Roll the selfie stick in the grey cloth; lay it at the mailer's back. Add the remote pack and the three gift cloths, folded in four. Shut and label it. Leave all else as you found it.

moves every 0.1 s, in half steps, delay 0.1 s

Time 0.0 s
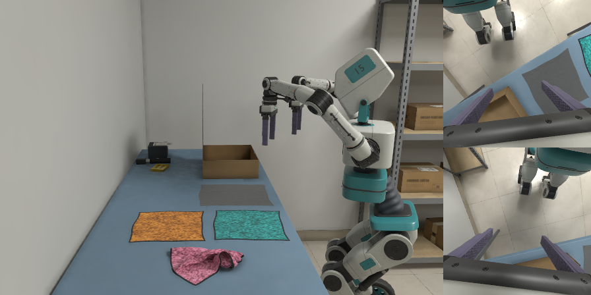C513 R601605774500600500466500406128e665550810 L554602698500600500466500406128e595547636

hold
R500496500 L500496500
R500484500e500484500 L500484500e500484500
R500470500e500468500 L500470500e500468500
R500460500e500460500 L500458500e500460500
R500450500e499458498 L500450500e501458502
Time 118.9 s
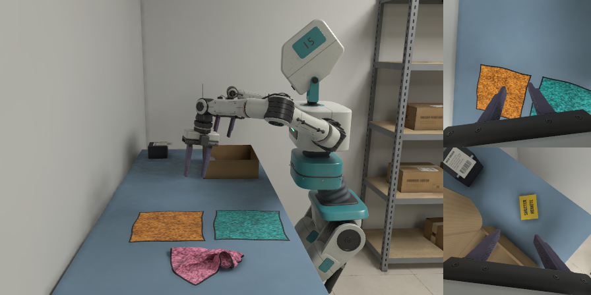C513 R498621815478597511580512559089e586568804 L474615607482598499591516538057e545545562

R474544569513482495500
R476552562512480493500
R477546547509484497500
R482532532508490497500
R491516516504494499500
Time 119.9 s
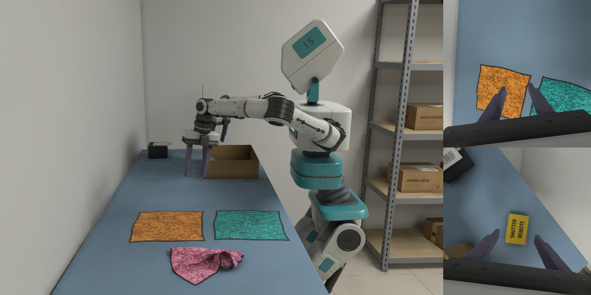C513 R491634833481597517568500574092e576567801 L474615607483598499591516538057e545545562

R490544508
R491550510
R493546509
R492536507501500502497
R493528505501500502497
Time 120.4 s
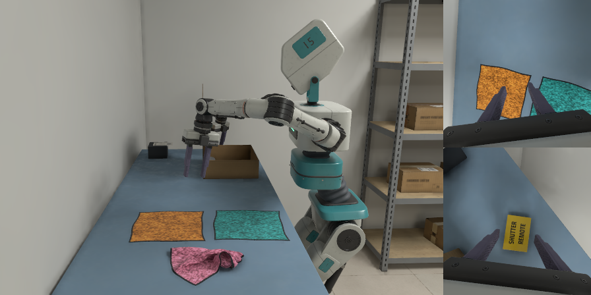C513 R489647835481597517568500573092e572570800 L473615607483598499591516538057e545545562

R495524504
R497514503
R498506501
R500502500
hold
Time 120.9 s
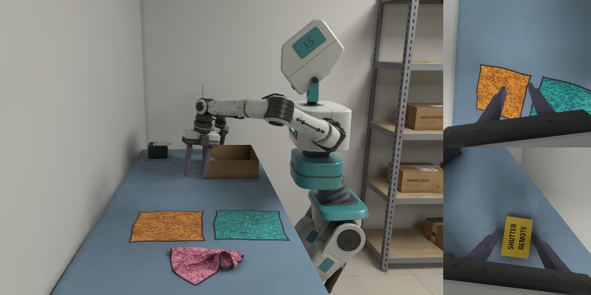C513 R488651836481597517568500574089e570571799 L474615607483598499591516538057e545545562

R500500500500500500496
R500500500
hold
R500500500500500500496
hold
R500500500500500500496
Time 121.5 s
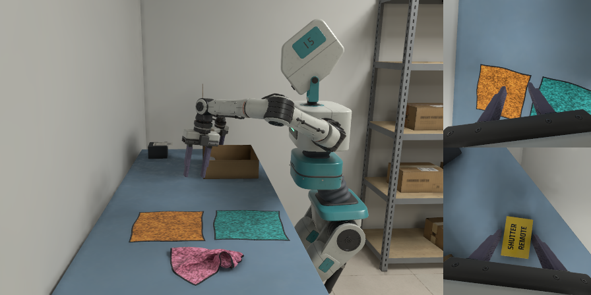C513 R488651836481597517568500574081e570571799 L474615607483598499591516538057e545545562

hold
R500500500500500500496
hold
R500500500500500500496
hold
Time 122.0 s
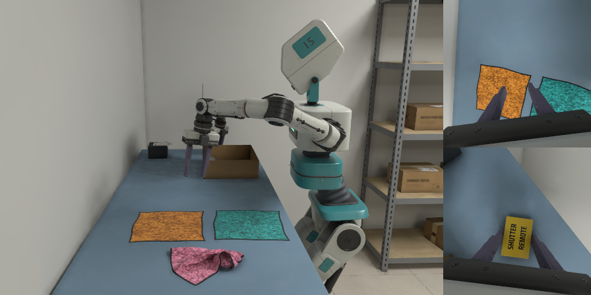C513 R488651836481597517568500574070e570571799 L474615607483598499591516538057e545545562

R500500500500500500496
hold
R500500500500500500496
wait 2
R502490499
R504476499
R506462498
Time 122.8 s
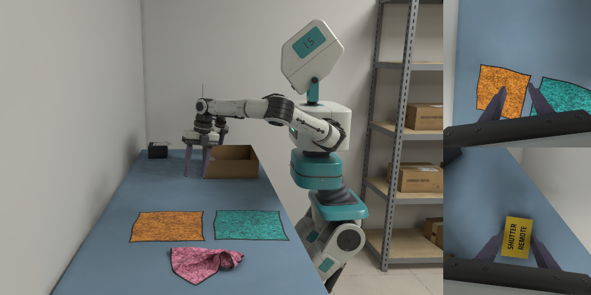C513 R488649836481597517568500573068e571570799 L473615607483598499591516538057e545545562

R509450495
R515442488499494498500
R523438481499486498500
R534432470500480500500
R542428457500476500500
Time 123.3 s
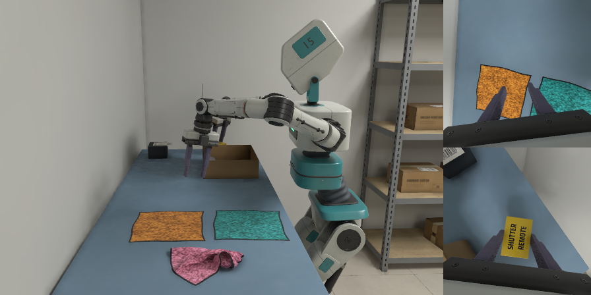C513 R494632831479596516560500580068e581568803 L473615607483598499591516538057e545545562

R543438448499474498500
R541452442499472498500
R535468434499470498500
R531480427497468499500
R527488418497468499500
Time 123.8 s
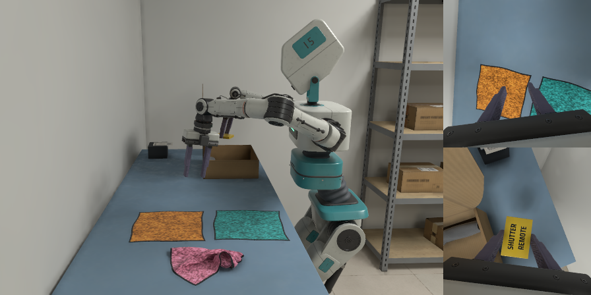C513 R504620815475596510536500593068e594573805 L474615607483598499591516538057e545545562

R526490409499468498500
R522492409499466498500
R516498411497468499500
R510506417497474499500
R506516423497480499500
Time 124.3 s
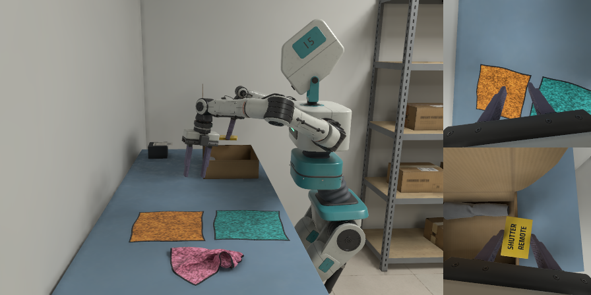C513 R509619791474597503508499600068e597575805 L474615607483598499591516538057e545545562

R503534427497484499500
R500552432500488500500
R499560451500490500500
R500562472498492501500
R498568490
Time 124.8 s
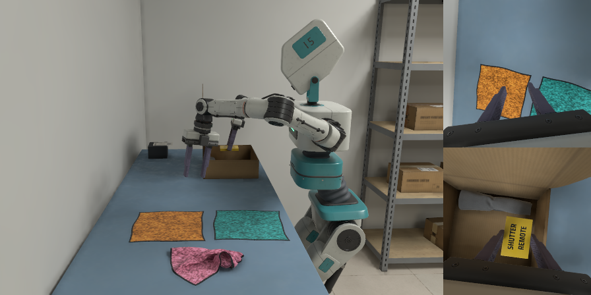C513 R510632775474597499497500600068e596575805 L473615607483598499591516538057e545545562

R496572500
R494562502500500500500
R496550501
R499538503
R501524502
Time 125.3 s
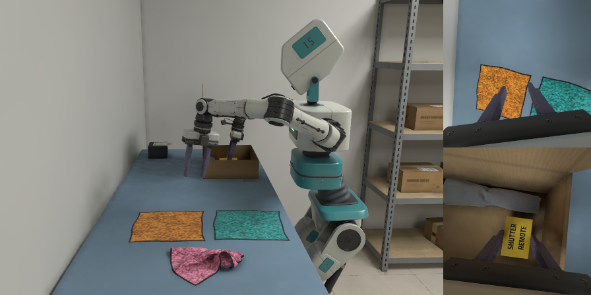C513 R509648775474597499496500600068e595576805 L473615607483598499591516538057e545545562

R500514500
R500506500
R500502500
hold
hold
R500500500500500500516
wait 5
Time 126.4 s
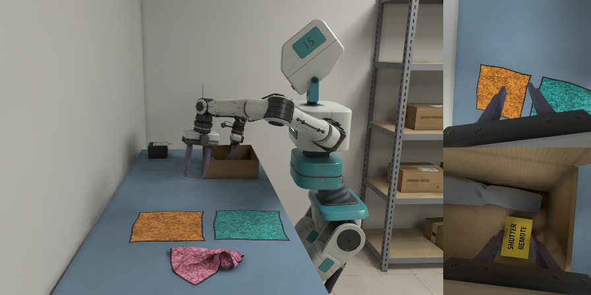C513 R509650775474597499496500600068e595576805 L474615607483598499591516538057e545545562

hold
hold
hold
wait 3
R504486500 L503500501
R508472499 L509500501
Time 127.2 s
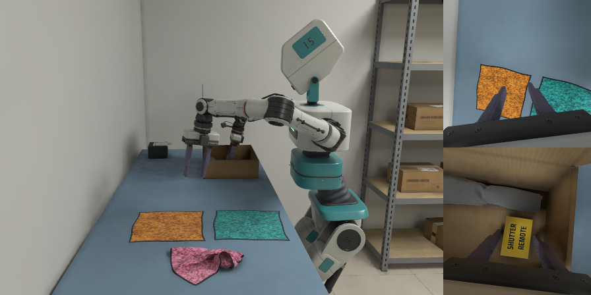C513 R509649775474597499496500600084e595576805 L474615608483598499591516538057e545545562

R513456500 L518498502
R515440501500498500497 L527498503500500500496
R518432498501492497500 L540500504499504498500
R523426492504486492500 L551500505499506496493
R526420478506478487500 L566502506500510494500
